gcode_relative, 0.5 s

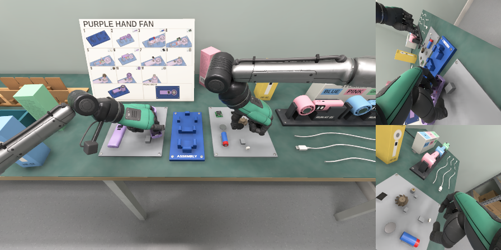R 465 -173 84, 0 -3 -100, 0 -100 3, 13, tips 17 27 107, 17 67 108, 6 43 74, -10 40 66, -22 39 59. L 512 131 22, 41 -3 -91, 0 100 -3, 17, tips 17 -25 107, 17 -69 107, 6 -43 74, -10 -40 66, -22 -39 60. Base. Head 0 39. Camera 156 0 451, 66 0 -75, 0 -100 0

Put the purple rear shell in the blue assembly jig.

T1 G91 G1 X0.0 Y0.0 Z0.0 A0.0 B0.0 C0.0 S13.3
T2 G91 G1 X20.7 Y-12.0 Z11.8 A-0.3 B-1.1 C14.0 S28.4
T2 M100 (thumb) -1.2 2.7 -0.2
T2 M100 (index) -0.5 -1.7 0.0
